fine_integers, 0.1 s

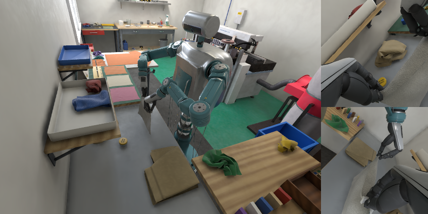R 371 -86 250, 1 0 -100, 29 96 1, 0, tips 16 35 126, 21 50 125, 7 48 126. L 391 97 250, 1 -1 -100, -97 22 -1, 0, tips 13 -37 125, 22 -48 125, 2 -49 125. Base. Camera 667 834 860, -35 -73 -59, -92 38 7
37087,-8612,24969,4639,30972,75,0,1600,3468,12559,2070,4976,12543,694,4844,12551,39141,9720,24960,19563,-24575,244,0,1281,-3706,12524,2181,-4809,12495,186,-4880,12484,0,0,0

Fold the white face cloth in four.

37828,-8946,26237,3485,31200,-13,0,1928,7207,10772,1876,2687,11368,480,3730,11910,38092,9813,26159,20473,-23876,-29,0,1897,-7351,10776,1765,-2560,11346,464,-3911,11897,15,-2,0
